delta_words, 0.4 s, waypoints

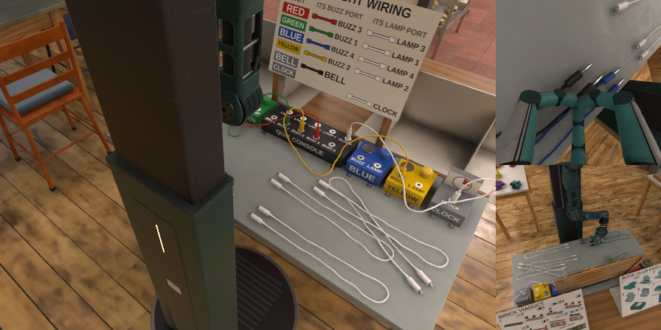R -119 753 767, 40 86 -33, -23 -26 -94, 1, tips 0 -10 136, 5 3 133, -9 5 137. Base. Camera 781, 0 70 71, 100 -1 0

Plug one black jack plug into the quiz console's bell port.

R right 9 up 8 away 12 tipaway 4 cw 4 tipright 1 close 1t500512492i490494493m515491487 B500500500
